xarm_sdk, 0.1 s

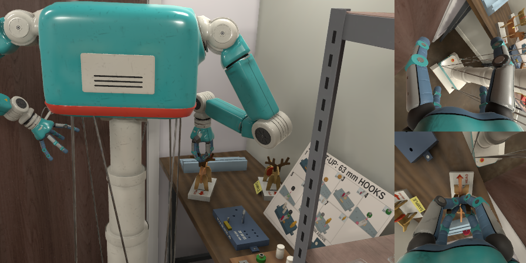R 158 -255 938, -1 -3 -100, 87 50 -3, 3, tips 0 -6 120, 8 0 123, 0 11 122, -11 0 122. L 253 267 944, 23 -68 -70, 25 -66 71, 126, tips 0 73 123, 73 0 123, 0 -73 123, -73 0 123. Base. Camera -1166 -149 1519, 94 -6 -34, -5 -100 4
right.set_servo_cartesian([157.6, -254.7, 938.4, -178.4, 1.2, 119.8])
right.set_gripper_position(22)
right.move_thumb(0.0, -5.8, 120.4)
right.move_index(7.7, 0.0, 123.0)
right.move_middle(0.0, 10.9, 122.5)
right.move_ring(-11.4, 0.0, 122.0)
left.set_servo_cartesian([253.3, 267.2, 944.2, 134.5, 1.0, 19.5])
left.set_gripper_position(850)
left.move_thumb(0.0, 72.7, 123.1)
left.move_index(72.8, 0.0, 123.1)
left.move_middle(0.0, -72.8, 123.1)
left.move_ring(-72.8, 0.0, 123.1)
base.move(0.0, 0.0, 0.0)

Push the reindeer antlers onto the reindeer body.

right.set_servo_cartesian([159.1, -255.3, 935.4, -178.4, 1.2, 119.8])
right.set_gripper_position(0)
right.move_thumb(0.0, 19.2, 97.5)
right.move_index(-32.3, 0.0, 77.8)
right.move_middle(0.0, -28.8, 81.3)
right.move_ring(26.5, 0.0, 83.0)
left.set_servo_cartesian([253.5, 267.1, 944.2, 134.6, 1.0, 19.5])
